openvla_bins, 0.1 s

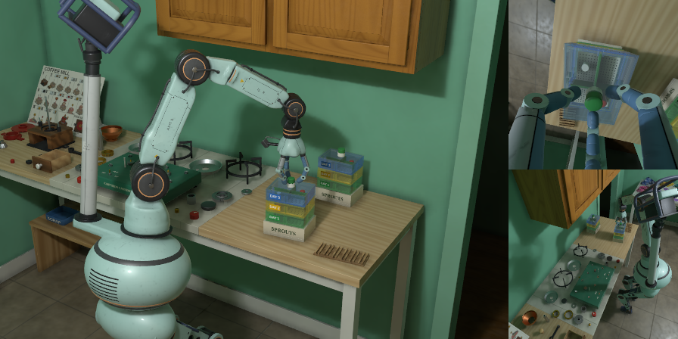R 122 29 2180, -1 92 38, 71 -26 65, 40, tips 0 -28 147, 24 14 147, -25 14 146. Base. Camera 1116, 0 -91 -41

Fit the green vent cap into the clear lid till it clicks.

128 126 127 128 128 128 72 128 128 128 128 128 128 128 128 128 128 128 128
